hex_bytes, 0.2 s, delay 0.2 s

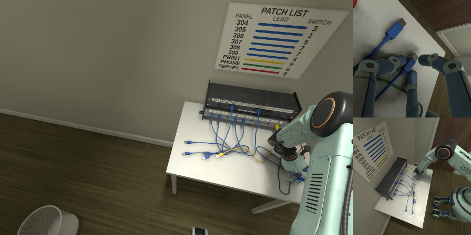R 586 738 224, 59 70 -40, -20 -35 -92, 24, tips 0 -20 146, 17 11 146, -18 11 147. Base. Camera 758, 0 78 62, 100 0 0

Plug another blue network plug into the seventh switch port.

7F07F4811800800800E708008257FE7F27F68018127F4801800800800
